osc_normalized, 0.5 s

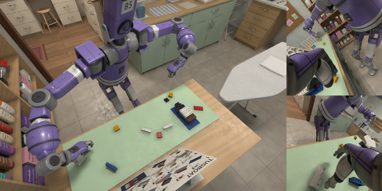R 323 -520 939, 0 0 -100, -24 97 0, 88, tips 15 -5 124, 24 98 125, 6 98 125, -10 40 66. L 335 223 1006, 0 -1 -100, 22 98 -1, 0, tips 21 -44 80, 17 -47 124, 6 -44 75, -10 -40 66. Base. Camera 733 -429 1729, -45 42 -79, 71 71 -3

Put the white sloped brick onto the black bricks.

[-0.089, -0.163, -0.043, 0.007, 0.005, 0.070, -0.83, 0.000, 0.000, 0.000, 0.000, 0.000, 0.000, 0.000, 0.000, 0.000, 0.000, 0.000, 0.000, -0.022, 0.010, -0.016, 0.013, -0.004, 0.003, 1.00, 0.000, 0.000, 0.000, 0.000, 0.000, 0.000, 0.000, 0.000, 0.000, 0.000, 0.000, 0.000, 0.000, 0.000, 0.000]
